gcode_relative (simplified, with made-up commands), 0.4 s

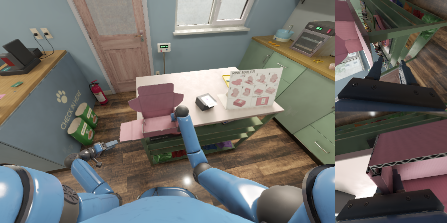R 593 -60 884, 41 8 -91, -19 98 0, 13. L 430 369 823, 63 -59 -50, -11 57 -82, 46. Base. Head 0 50. Camera 107 0 1558, 64 0 -77, 0 -100 0

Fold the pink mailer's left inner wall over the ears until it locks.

T1 G91 G1 X0.0 Y0.0 Z0.0 A0.0 B0.0 C0.0 S6.3
T2 G91 G1 X8.5 Y-31.5 Z10.3 A0.0 B0.0 C0.3 S45.5
